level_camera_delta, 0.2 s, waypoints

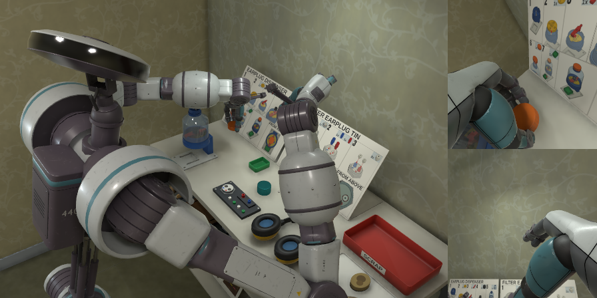R 228 633 1180, -13 55 83, 80 -43 41, 119, tips 21 -14 152, 30 130 154, 6 130 155. L 41 1036 1654, 1 100 1, 34 0 -94, 46, tips 21 -25 153, 35 -90 154, 9 -91 154. Camera 1193, 0 58 82, 100 0 0

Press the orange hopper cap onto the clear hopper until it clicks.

R500500500500500500500t500500500i500500500m500500500 L467433493500537500486t503465490i497519495m499519494
